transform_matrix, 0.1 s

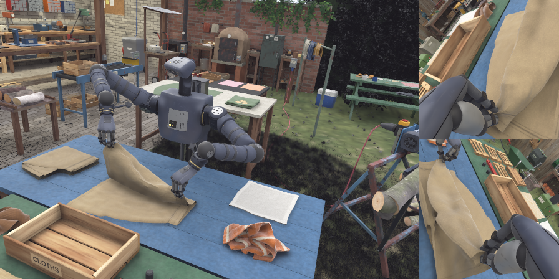R 539 -124 1012, -1 0 -100, 76 65 -1, 0, tips 14 38 125, 22 51 126, 5 54 127, -11 42 119, -27 49 110. L 583 269 899, -2 0 -100, -77 63 1, 0, tips 15 -37 125, 22 -51 126, 1 -52 125, -13 -47 121, -27 -49 110. Base. Camera 1596 786 1621, -86 -34 -38, -40 91 9
right matrix: -0.653 0.757 -0.005 0.539 0.757 0.653 -0.002 -0.124 0.002 -0.005 -1.000 1.012; gripper: 0.000; thumb: 0.014 0.038 0.125; index: 0.022 0.051 0.126; middle: 0.005 0.054 0.127; ring: -0.011 0.042 0.119; little: -0.027 0.049 0.110
left matrix: -0.633 -0.774 -0.016 0.583 -0.774 0.634 0.000 0.269 0.010 0.012 -1.000 0.899; gripper: 0.000; thumb: 0.015 -0.037 0.125; index: 0.022 -0.051 0.126; middle: 0.001 -0.052 0.125; ring: -0.013 -0.047 0.121; little: -0.027 -0.049 0.110
base: 0.000 0.000 0.000

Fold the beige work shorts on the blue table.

right matrix: -0.653 0.757 0.000 0.535 0.757 0.653 -0.002 -0.124 -0.002 -0.001 -1.000 1.014; thumb: 0.021 0.083 0.099; index: 0.018 0.024 0.112; middle: 0.006 0.037 0.118
left matrix: -0.633 -0.774 -0.010 0.579 -0.774 0.633 0.001 0.270 0.006 0.008 -1.000 0.902; thumb: 0.022 -0.082 0.099; index: 0.018 -0.024 0.112; middle: 0.005 -0.039 0.119; ring: -0.012 -0.048 0.122; little: -0.027 -0.050 0.110
base: -0.001 0.000 0.000
